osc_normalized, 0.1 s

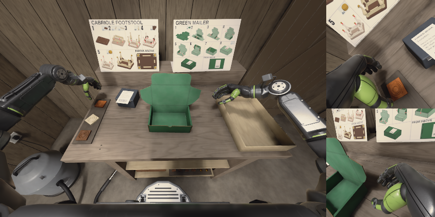R 513 -287 1014, -17 75 -64, 97 23 1, 37, tips 15 21 124, 21 73 125, 4 73 125, -12 73 122, -27 76 109. L 610 416 975, 1 0 -100, -99 16 -1, 78, tips 15 -1 125, 21 -93 125, 4 -93 125, -13 -94 121, -28 -95 107. Base. Head 0 49. Camera 101 0 1410, 66 0 -75, 0 -100 0

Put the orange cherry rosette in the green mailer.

[0.000, 0.000, 0.000, 0.000, 0.000, 0.000, 0.22, 0.000, 0.000, 0.000, 0.000, 0.000, 0.000, 0.000, 0.000, 0.000, 0.000, 0.000, 0.000, 0.000, 0.000, 0.000, -0.002, -0.006, -0.092, 0.000, 0.000, 0.014, -0.64, 0.000, 0.000, 0.000, 0.000, 0.000, 0.000, 0.000, 0.000, 0.000, 0.000, 0.000, 0.000, 0.000, 0.000, 0.000, 0.000, 0.000, 0.000, 0.000, 0.000]
